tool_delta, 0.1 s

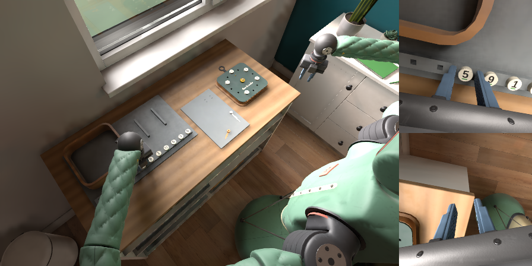R 552 878 805, 0 100 0, 92 0 -40, 30. L -234 934 350, 0 100 0, 75 0 67, 33. Base. Camera 968, 1 88 48, 100 -1 0

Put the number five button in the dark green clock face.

R500500500 L500500500500501500467 B500500500
